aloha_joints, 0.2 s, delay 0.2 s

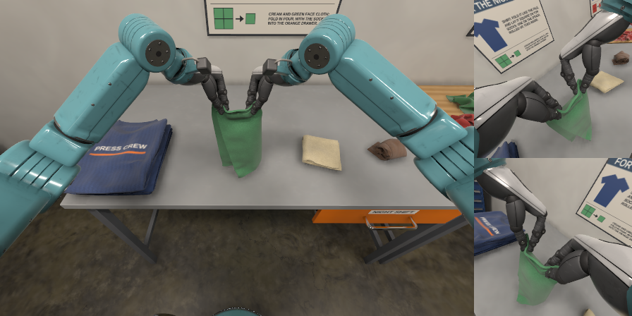R joints 75 25 -55 93 58 -76 45, 567 -38 1095, -6 30 -95, 95 30 3, 0, tips 13 42 124, 22 52 126, 5 60 122. L joints 69 20 -45 93 52 -82 40, 567 39 1097, -7 -30 -95, -95 31 -3, 0, tips 14 -42 125, 22 -53 127, 4 -60 122. Torso joints 344. Base. Head 0 49. Camera 134 0 1397, 66 0 -75, 0 -100 0
[1.212, 0.348, -0.786, 1.619, 0.913, -1.433, 0.700, 0.00, 0.014, -0.042, 0.125, 0.022, -0.053, 0.127, 0.004, -0.060, 0.122, 1.313, 0.429, -0.957, 1.625, 1.007, -1.322, 0.787, 0.00, 0.013, 0.042, 0.124, 0.022, 0.052, 0.126, 0.005, 0.060, 0.122, 0.344, 0.000, 0.000, 0.000, 0.001, 0.850]

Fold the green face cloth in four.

[1.238, 0.295, -0.801, 1.435, 0.907, -1.373, 0.611, 0.00, 0.021, -0.083, 0.102, 0.017, -0.021, 0.109, 0.005, -0.056, 0.121, 1.327, 0.367, -0.968, 1.438, 1.018, -1.274, 0.690, 0.00, 0.020, 0.079, 0.102, 0.017, 0.021, 0.109, 0.005, 0.056, 0.121, 0.344, 0.000, 0.000, 0.000, 0.002, 0.850]
